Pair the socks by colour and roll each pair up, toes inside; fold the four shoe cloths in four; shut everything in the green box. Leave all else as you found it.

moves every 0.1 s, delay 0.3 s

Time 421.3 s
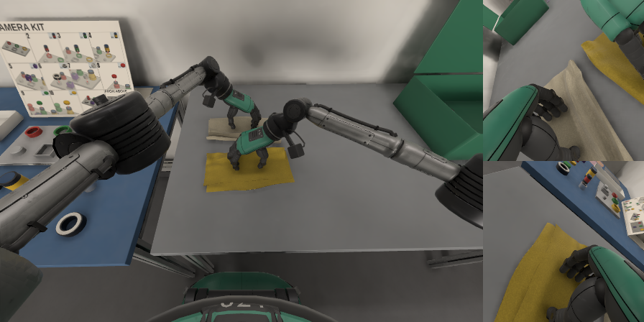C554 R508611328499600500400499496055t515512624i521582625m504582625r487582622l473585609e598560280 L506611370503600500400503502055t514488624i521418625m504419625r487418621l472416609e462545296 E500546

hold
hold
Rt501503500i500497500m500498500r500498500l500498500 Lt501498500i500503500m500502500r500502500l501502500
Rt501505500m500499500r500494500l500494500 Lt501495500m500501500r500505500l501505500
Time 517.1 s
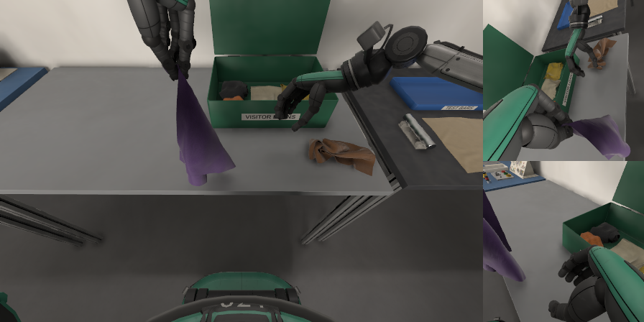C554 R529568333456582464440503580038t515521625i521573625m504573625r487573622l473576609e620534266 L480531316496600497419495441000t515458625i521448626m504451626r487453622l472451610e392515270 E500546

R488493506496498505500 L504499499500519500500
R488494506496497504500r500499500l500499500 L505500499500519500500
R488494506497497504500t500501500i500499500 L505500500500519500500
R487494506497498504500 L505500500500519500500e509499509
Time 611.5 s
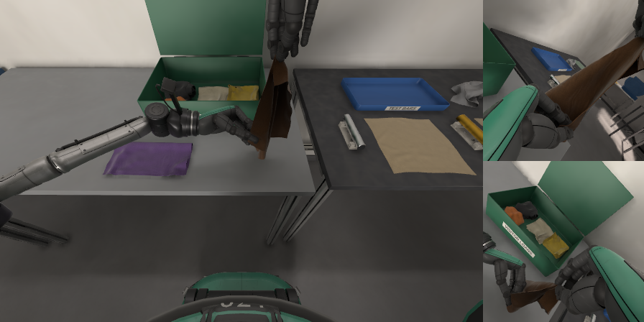C554 R519531329500600500473500596000t516544622i521557625m504554624r487552622l472554609e604490269 L511574324582522447446500416000t514461626i520450626m505451626r487453622l473452609e399560270 E500546

hold
hold
hold
hold
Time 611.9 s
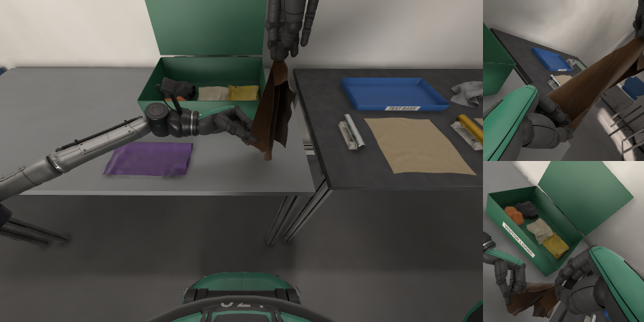C554 R519531329500600500473500596000t516544622i521557625m504554624r487552622l472554609e604490269 L511574324582522447446500416000t514461626i520450626m505451626r487453622l473452609e399560270 E500546

hold
hold
hold
hold
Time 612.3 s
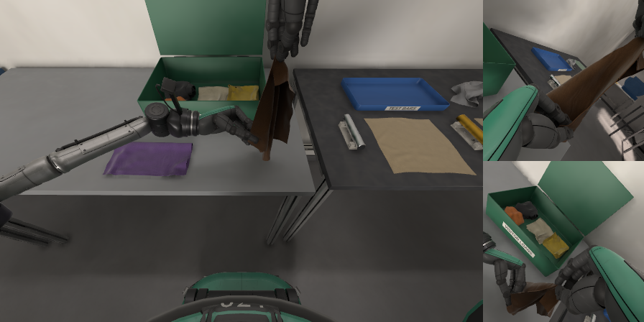C554 R519531329500600500473500596000t516544622i521557625m504554624r487552622l472554609e604490269 L511574324582522447446500416000t514461626i520450626m505451626r487453622l473452609e399560270 E500546

hold
hold
hold
hold
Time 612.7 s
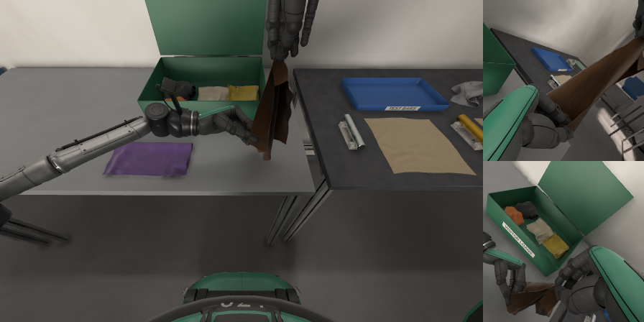C554 R519531329500600500473500596000t516544622i521557625m504554624r487552622l472554609e604490269 L511574324582522447446500416000t514461626i520450626m505451626r487453622l473452609e399560270 E500546

hold
hold
hold
hold
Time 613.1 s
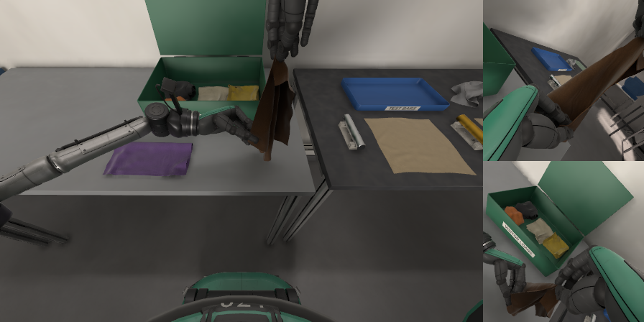C554 R519531329500600500473500596000t516544622i521557625m504554624r487552622l472554609e604490269 L511574324582522447446500416000t514461626i520450626m505451626r487453622l473452609e399560270 E500546

hold
hold
hold
hold
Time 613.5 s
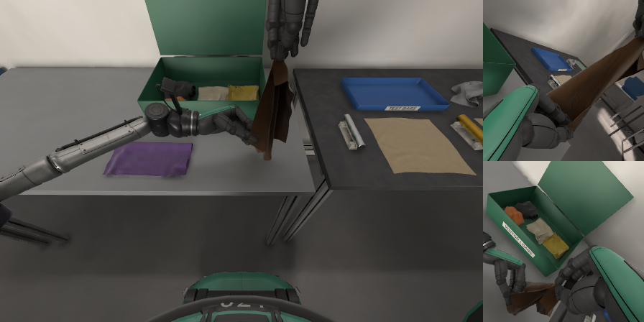C554 R519531329500600500473500596000t516544622i521557625m504554624r487552622l472554609e604490269 L511574324582522447446500416000t514461626i520450626m505451626r487453622l473452609e399560270 E500546

hold
R504499500499500502500 L498497500501501502500
R507498500499500503500 L495493500502501505500
R510498499499500504500 L495491500503501506500
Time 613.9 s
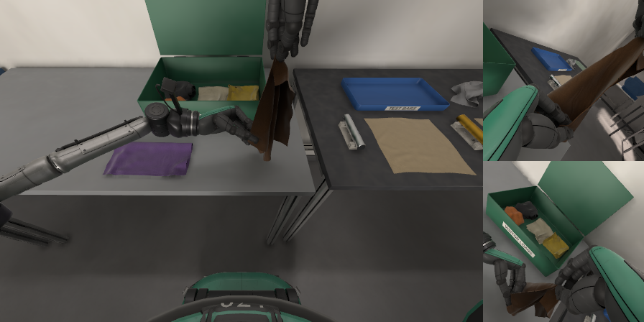C554 R519531329500600500473500596000t516544622i521557625m504554624r487552622l472554609e604490269 L511574324582522447446500416000t514461626i520450626m505451626r487453622l473452609e399560270 E500546

R510498499499500505500 L495490501503501507500
R511498500498500506500 L495489501503501507500
R512499500498500506500 L494489501504501508500
R512500500498500506500 L493488501504501509500
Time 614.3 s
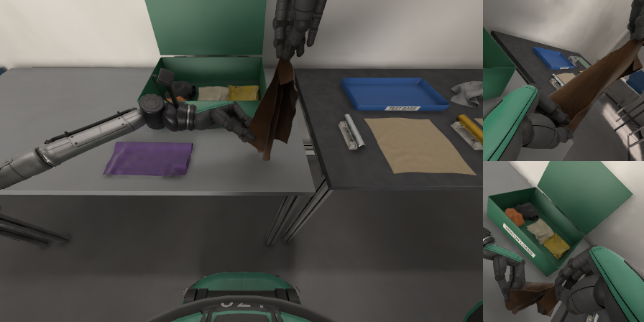C554 R522530328495600499473500596000t516544622i521557625m504554624r487552622l472554609e607492268 L509571324579529446444498417000t514461626i520450626m505451626r487453622l473452609e398557270 E500546

R512501500498500507500 L493487501504501509500
R512502500498500507500 L494486501505502510500
R512502500498500508500 L494486501505502510500
R511503500498500508500 L494485501505502510500e498479505
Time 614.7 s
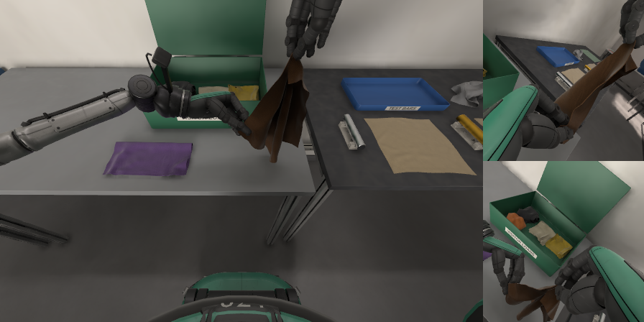C554 R527530328486599496473500596000t516544622i521557625m504554623r487552622l472554609e613497264 L506567325574542447444496417000t514461626i520450626m505451626r487453622l473452609e396549272 E500546

R511505500498500508500 L494485501505502511500
R510506500498500508500 L494484501505502511500
R509507500498500508500 L493484501505503511500
R507509500498500508500 L493484501506503511500
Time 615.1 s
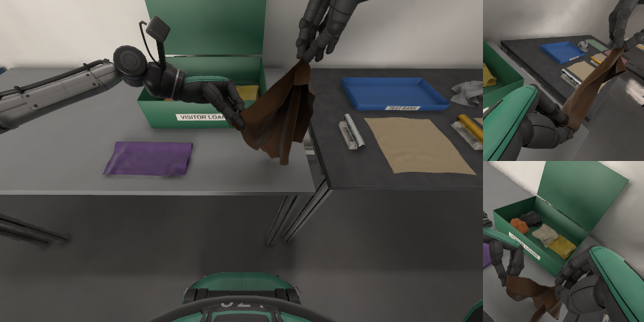C554 R532531328473596492473500596000t516544622i521557625m504554623r487552622l472554609e620504259 L503561325564558450442493419000t514461626i520449626m505451626r487453622l473452609e395539274 E500546

R505509501497500509500e508509490 L494484501506503512500
R504510501497500509500 L494484500506503512500
R503510501498500509500 L494484501506503512500
R501512501498500509500 L494484501506503511500
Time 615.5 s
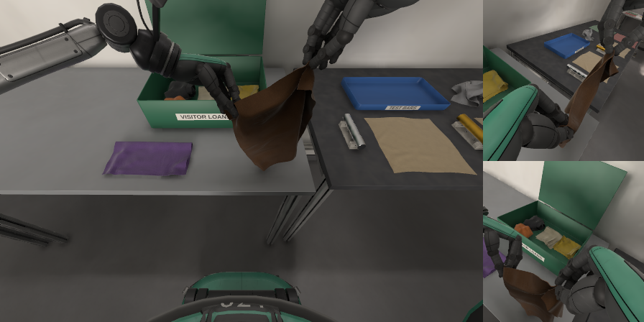C554 R534534328463592490473500596000t516544622i521557625m504554623r487552622l472554609e623509256 L500556325553570452441490420000t514461626i520449626m505451626r487453622l473452609e395533275 E500546

R501511501497500509500 L495484501506503511500
R499511501497500509500 L494485500506503512500
R498511501498500509500 L494485500506504512500
R498512501498500509500 L496485500506504511500
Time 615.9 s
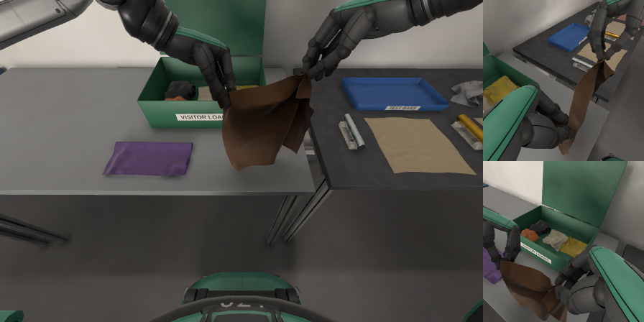C554 R535539329451586486473500596000t516544622i521557625m504554623r487552622l472554609e625513253 L497550326538582457439487422000t514461626i520449626m505451626r487453622l473452609e397527278 E500546

R499511501498501509500 L498485500506503511500
R499511501498501508500 L501485500506503511500e510481505
R498511501498500508500 L502486500505504510500
R497511501497500508500 L502487500505504510500
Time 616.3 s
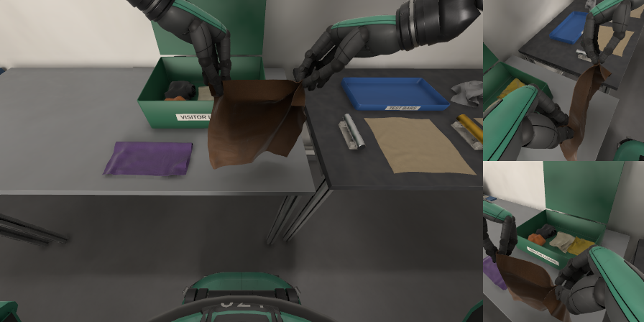C554 R534544329440578483473500596000t515544622i521557625m504554623r487552622l472554609e627517252 L494544326521591463438483423000t514461626i520449626m505451626r487453622l473452609e400520280 E500546

R497510502498500508500 L501487499506503510500
R495509502498500507500 L501487499506503509500
R494508501498500507500 L502488499505503509500
R493507501498500507500 L502489499504503508500
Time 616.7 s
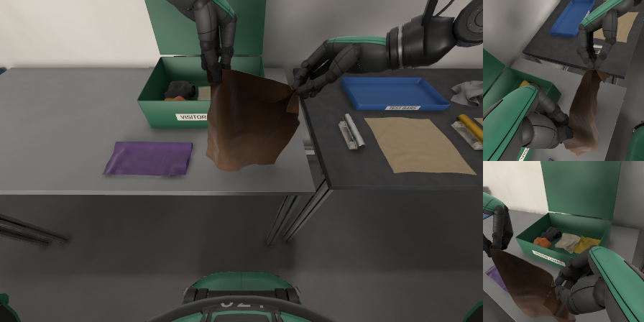C554 R532548330431569480473500596000t515544622i521556625m504554623r487552622l472554609e628521251 L494538326505595470437480425000t514461626i520450626m505451625r487453622l473452609e405513282 E500546

R493507501499500506500 L501490500505503508500
R493506501499501505500 L501491500505503507500
R493505501498501505500 L501491499504503506500
R493504501498500505500 L501492499503503506500
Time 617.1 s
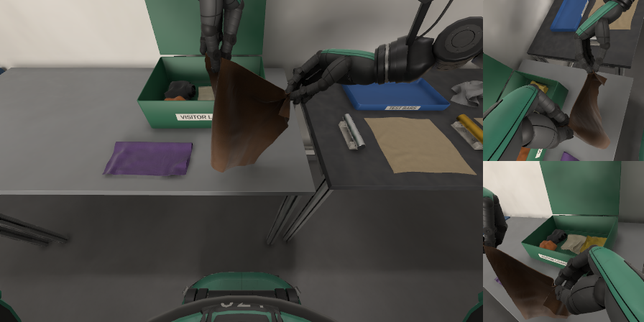C554 R529551331424561478473500596000t515544622i521556625m504554623r487552622l472554609e627523252 L494533326492597477437477426000t514461626i520450626m505451625r487453622l473452609e410507284 E500546

R494503501499500504500 L501493500503502505500
R496502501 L501496500502501503500
R499500500500500501500
hold
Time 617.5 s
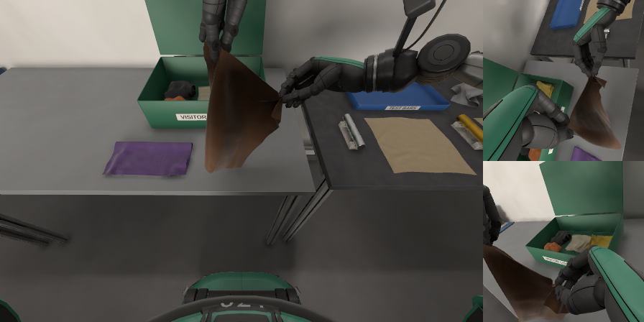C554 R526553331420555477473500596000t515544622i521556625m504554623r487552622l472554609e627524253 L494530327481597484436476427000t514461626i520450626m505451625r487453622l473452609e413504285 E500546

hold
hold
hold
hold
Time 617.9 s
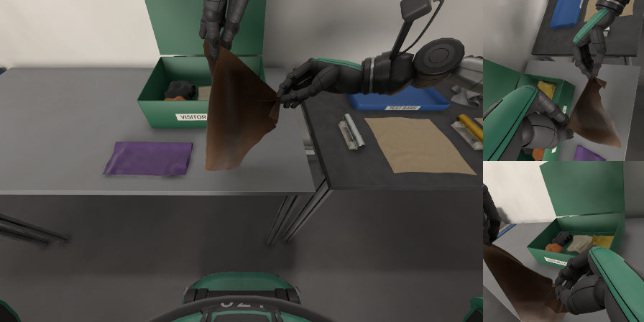C554 R526554331419554477473500596000t515544622i521556625m504554623r487552622l472554609e627525254 L494529327480597485436475427000t514461626i520450626m505451625r487453622l473452609e414503285 E500546

hold
hold
hold
hold
